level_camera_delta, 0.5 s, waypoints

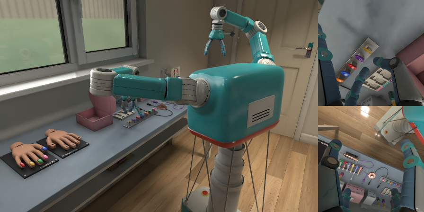R 328 188 1310, 0 100 0, -82 0 -57, 126, tips 0 -73 123, 72 0 123, 0 72 123, -72 0 123. L -163 465 1082, -10 99 8, -63 0 -77, 15, tips 0 15 123, 96 0 109, 0 -14 123, -95 0 109. Base. Camera 560, 0 37 93, 100 0 0

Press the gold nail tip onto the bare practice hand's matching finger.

R500500500 L497548499500501500505t500502500i500500500m500497500r499500499 B500500500
